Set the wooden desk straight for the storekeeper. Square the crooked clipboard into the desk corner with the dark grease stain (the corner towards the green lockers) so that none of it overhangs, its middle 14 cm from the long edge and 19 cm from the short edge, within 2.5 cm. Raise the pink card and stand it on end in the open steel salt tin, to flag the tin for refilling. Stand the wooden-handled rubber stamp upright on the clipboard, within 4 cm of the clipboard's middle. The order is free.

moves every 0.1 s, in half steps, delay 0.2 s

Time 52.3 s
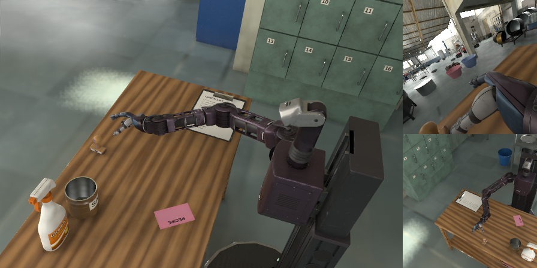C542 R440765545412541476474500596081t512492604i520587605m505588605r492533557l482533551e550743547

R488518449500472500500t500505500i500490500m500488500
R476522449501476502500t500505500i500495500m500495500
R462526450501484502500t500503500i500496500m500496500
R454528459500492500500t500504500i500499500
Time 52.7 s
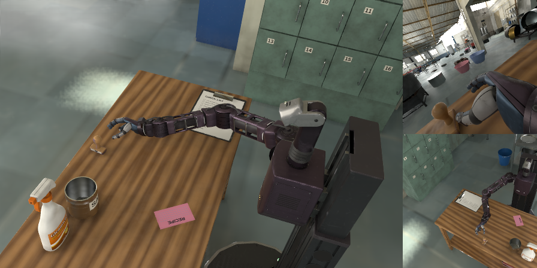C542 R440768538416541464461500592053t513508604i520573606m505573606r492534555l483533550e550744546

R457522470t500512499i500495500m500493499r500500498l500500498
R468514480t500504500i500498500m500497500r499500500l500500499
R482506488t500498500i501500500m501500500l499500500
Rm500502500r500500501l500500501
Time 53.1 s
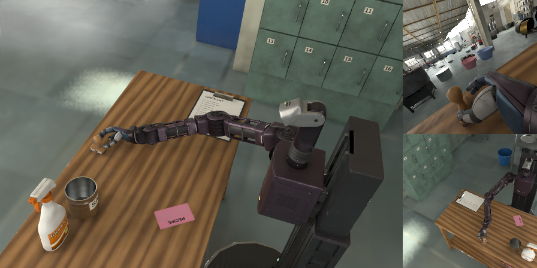C542 R430774528420541456452500588040t513514604i520567606m505567605r492534555l483533550e542747536

Rt500495500i500501500m500502500
hold
hold
Rt500505500i500495500m500495500
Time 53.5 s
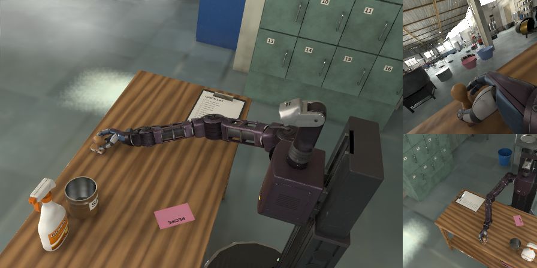C542 R428775527420541456452500588041t513513604i520567606m505566605r492534555l482533550e540747533

hold
Rt500505500i500494500m500495500
Rt500504500i500494500m500495500
Rt500504500i500494500m500495500
Ri500494500m500495500
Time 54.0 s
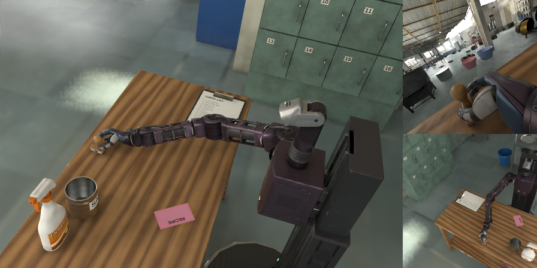C542 R428775527420541456452500588033t513516604i520562606m505562605r492534555l482533550e540747533

Rt500504500i500494500m500495500
Rt500504500i500494500m500495500
Rt500504500i500494500m500495500
Rt500504500i500493500m500495500
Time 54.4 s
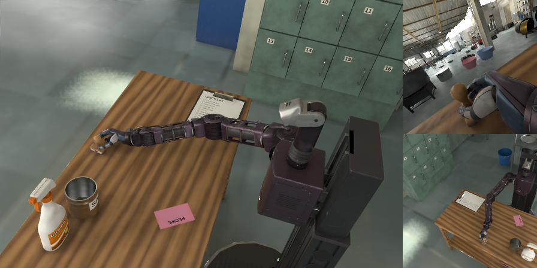C542 R428775527420541456452500588023t513520604i520555606m505556605r492534555l482533550e540747533

Rt500504500i500493500m500495500
Rt499500500i500498499m500495500
Rm500495500
R501500498m500495500
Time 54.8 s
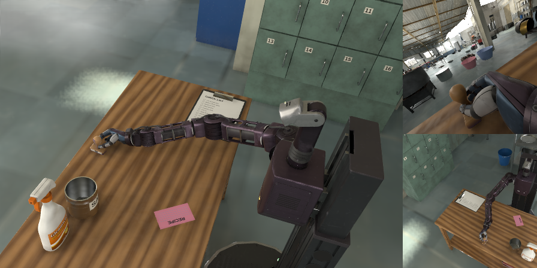C542 R428775527420541456452500588014t513523605i520549606m505551605r492534555l482533550e540747533

Rt500504499i499497499m500499499
Rt501511498i499494499m500498498r500500499l500500499
Rt501518495i498491497m499495496r500500497l500500498
Rt502521493i498490496m499492496
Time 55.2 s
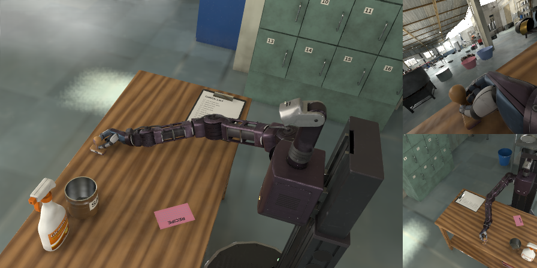C542 R428775527420541456452500588013t513522605i520548605m505546606r492534555l482533550e540747533

R501496498t501519494i498489496l501500498
R501482498i498489496r500500498l501500498e498482509
R500466500r500500498
R500454500m500492496r500500498l500500498
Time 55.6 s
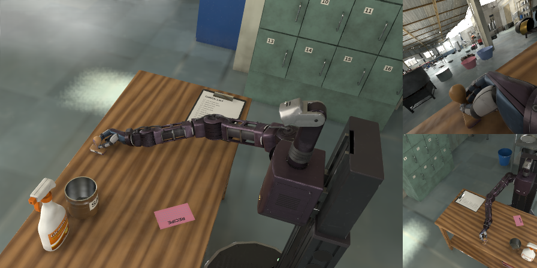C542 R428775527420541456452500588009t513525604i520548606m505546605r492534553l482533548e540747533

R501456498
R501472496t504518494r500500498l500500498
R501488498
hold
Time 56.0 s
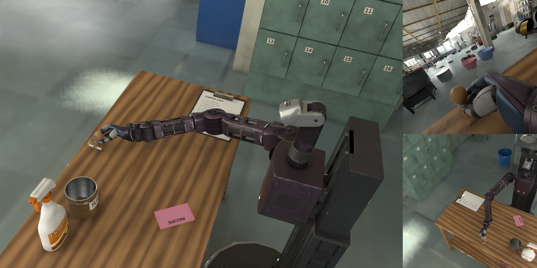C542 R428769527420541456452500588009t511525604i521546606m505546605r492533551l482533546e540742536

Rt505518494r500501498l500501499
hold
R501494498
R501484498e500484500
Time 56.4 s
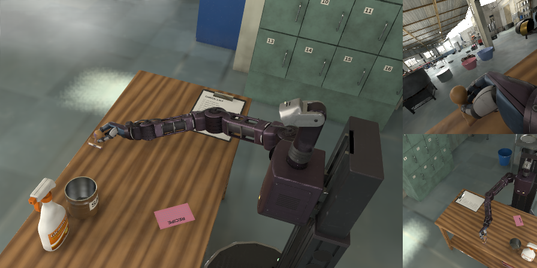C542 R428767527420541456452500588009t511525604i521546606m506546605r492534549l482533544e540741536

R502468499r499501499l500501499e500466500
R501452498e500454500
R501442498e501448502
R501444498e501450502
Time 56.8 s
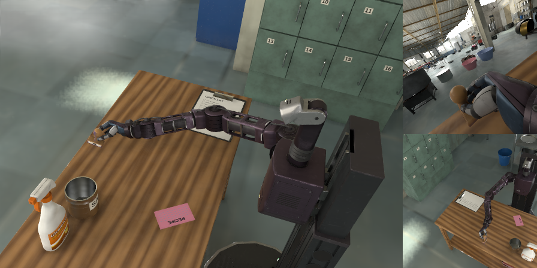C542 R428765527420541456452500588009t512525604i521547606m506546605r492534548l482534544e540738536

R501448498e501452502
R501456498e500458500
R501458498t505519494r500501500e500460500
R501460498e499460498
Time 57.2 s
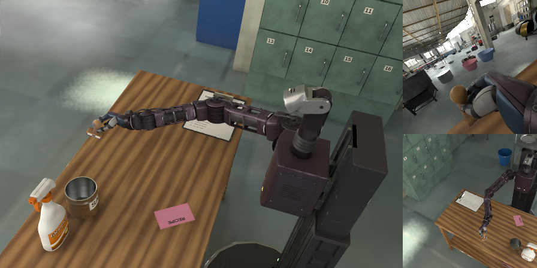C542 R428754527420541456452500588009t512525604i521547606m506546605r491535547l482535543e540728537

R501458498e499458498
R501464498e499462496
R501478498e499476496
hold
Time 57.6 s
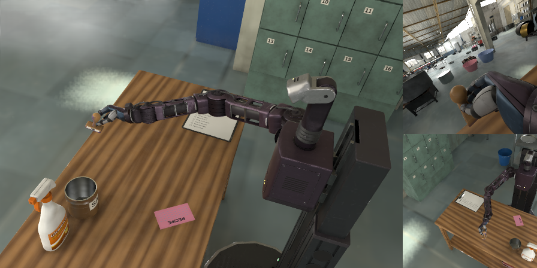C542 R428744527420541456452500588009t512525605i521547606m506546605r491536547l482535543e540719537

hold
hold
Rt506519494
hold
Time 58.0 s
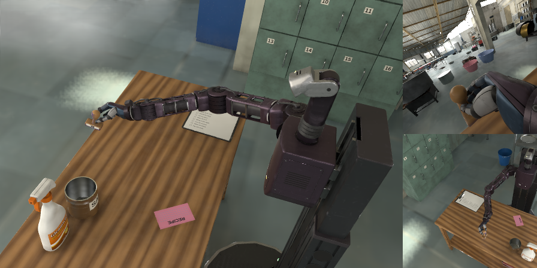C542 R428742527420541456452500588009t512525605i521547606m506546605r491536547l482535543e540716536

R504498501
R520498513
R539498529499500498500
R561498550499500496500
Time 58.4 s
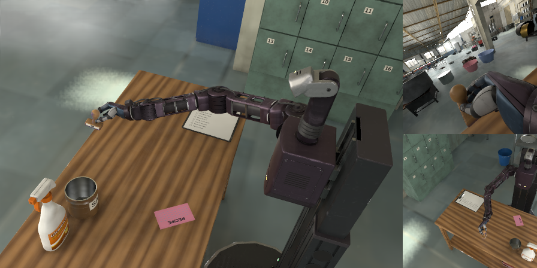C542 R428742527420541456452500588009t513525605i521547606m506546605r491536547l482535543e540716536

R575498565500500494500
R583500569500498494500e576482573
R585500568498498494500e580478567
R587502570498498494500e583478561
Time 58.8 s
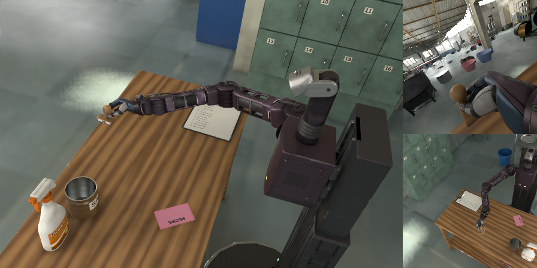C542 R439742537421543457453502588009t514525605i521547606m506546605r491536547l482535543e550716548

R587502570498500494500e584480552
R589504567498500494500e587478545
R590506565e587480539
R594510564498498494500
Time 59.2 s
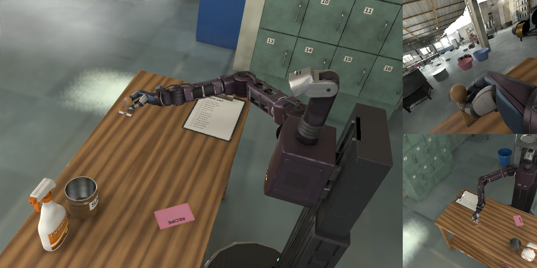C542 R457743552423545456453504588009t514525605i521547606m506546605r491536547l482535543e567712560

R595512561
R594512557498500494500
R594516556500500494500t503518493i497489495
R595518553500500494500
